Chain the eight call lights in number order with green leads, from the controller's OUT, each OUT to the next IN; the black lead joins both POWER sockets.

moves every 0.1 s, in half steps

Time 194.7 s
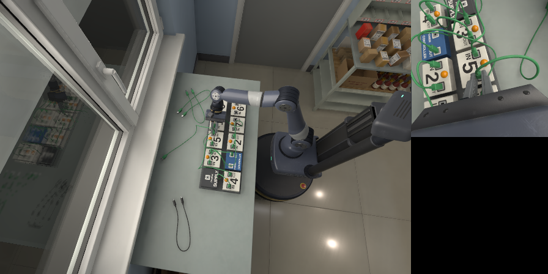C568 R513775366493582443401501513012e594701376

hold
hold
R500500500
R500504500
R502506501
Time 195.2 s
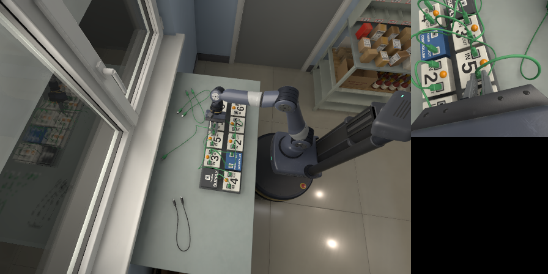C568 R513776366493582443401501513012e594702376

R502506501
hold
R502504499
hold
R502504499
hold
R502506499
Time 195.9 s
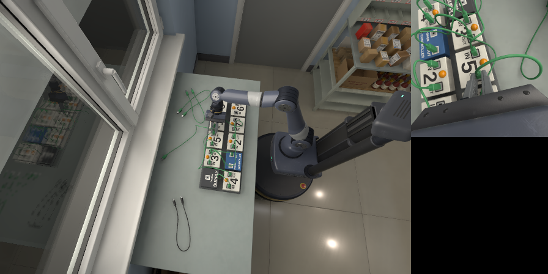C568 R513777366493582443401500513012e594702376

hold
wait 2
R502506499
hold
R502508499
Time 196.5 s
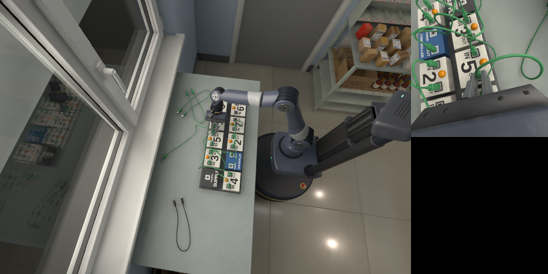C568 R513777366493582443401500513012e594702376

hold
R502506499
R502508499
R502510499
R502512499
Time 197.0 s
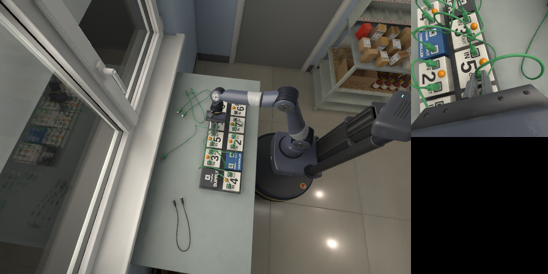C568 R513778366492581442401500513012e594702376

R502514499
R502516499
R502516499
R502518499
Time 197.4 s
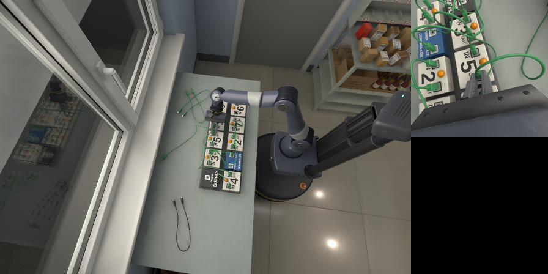C568 R513778366492581442401500513012e593702376

R502520499
R502518499
R502520499
R502522499
R502524499
R502526499504500499500
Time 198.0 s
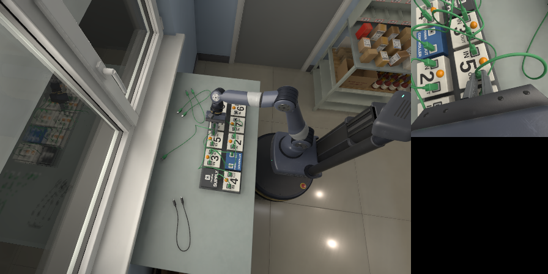C568 R513779366492581442401500513012e593702376

R502526499506500498500
R502528499
R502528499505500496500
R498500501500500500500
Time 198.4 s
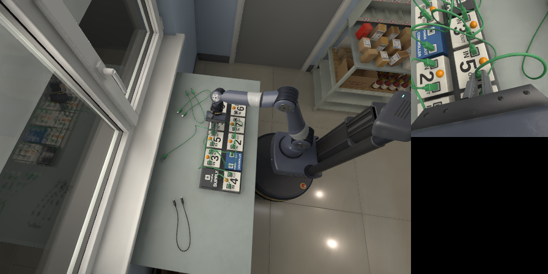C568 R513779366492582443401500513012e593702376

hold
hold
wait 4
R500496500
R500492500
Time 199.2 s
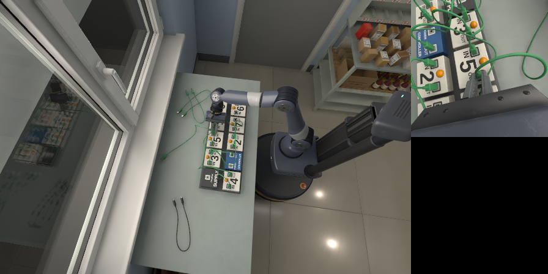C568 R513779366492581442401500513012e593702376

R500490500
R500488500
hold
hold
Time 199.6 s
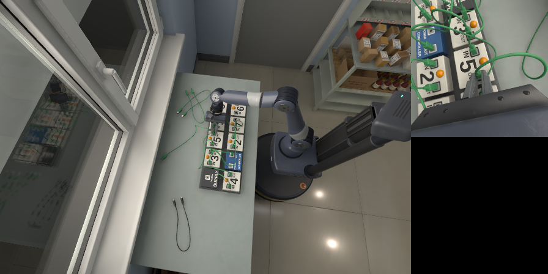C568 R513779366493582443401500513012e594702376

R501498502
R501508502
R499514502
R498518501
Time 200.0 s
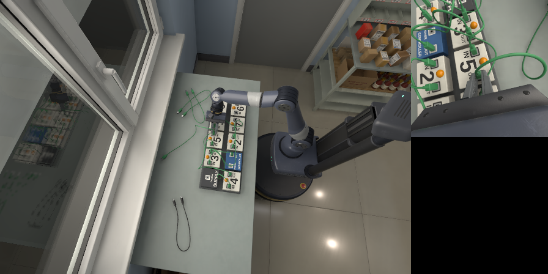C568 R513779366492581442401499513012e593702376

hold
hold
R500512500
R500506500502500499520
R500504500
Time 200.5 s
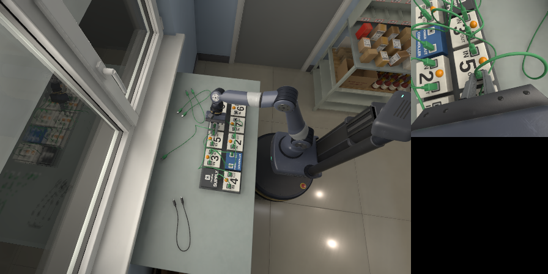C568 R513780366492581442401500513021e593702376

R500496500
hold
R502496501
R502490508
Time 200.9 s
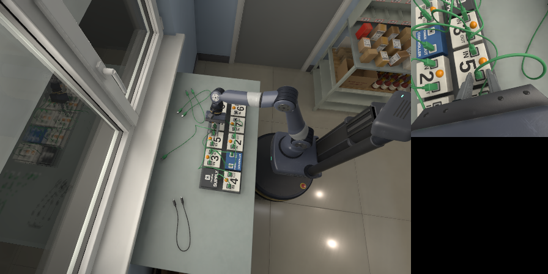C568 R513779366492581442401500513032e593702376

R505478515
R506456527
R507434538
R509412543
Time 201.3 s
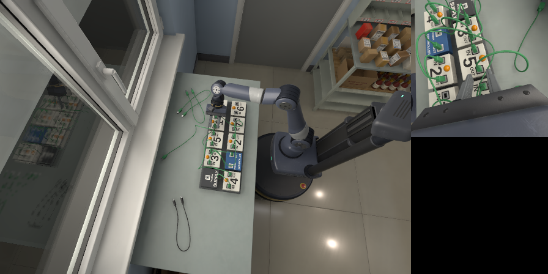C568 R514768373492581443401500513032e595701378

R509398545
R508402539
R506418527
R505442517
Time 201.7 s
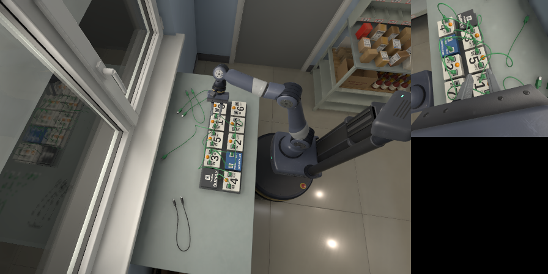C568 R515748380492582443401499513032e597701380

R503466510
R503486503
hold
R502498499
hold
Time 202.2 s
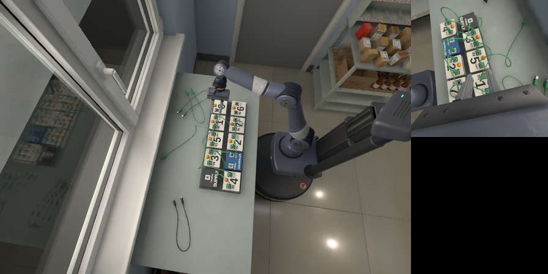C568 R515745381492581442401500513032e597701381

R499500498500500500506
R492500494500502500500
R481500487499506498500
R467502474498516494500
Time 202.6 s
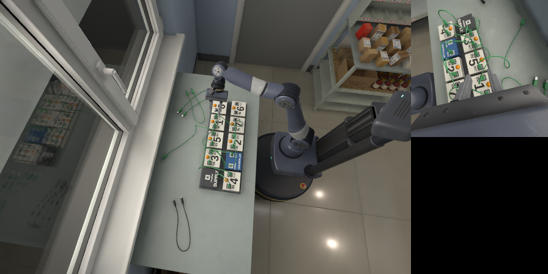C568 R512746379491581443401501517038e596702381

R457504467498528488500
R457504467497540482500
R460504470494548481500
R465504475492554480500
